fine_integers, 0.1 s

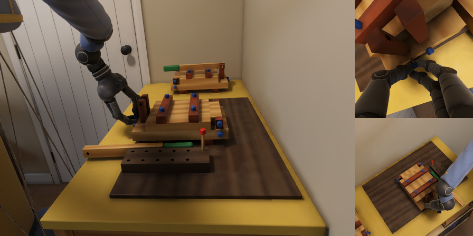R 557 -166 62, 41 1 -91, -70 -63 -33, 0, tips 0 -13 176, 15 15 178, -15 -2 173. Base. Camera 605 -980 394, 12 91 -40, 98 -17 -8
55670,-16594,6161,-26140,12407,-5585,0,0,-1263,17595,1517,1519,17802,-1517,-182,17283,0,0,0

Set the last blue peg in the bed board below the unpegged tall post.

55671,-16614,6146,-26130,12430,-5588,0,0,458,16805,1517,-1035,16534,-1517,-589,17057,1,-4,-2
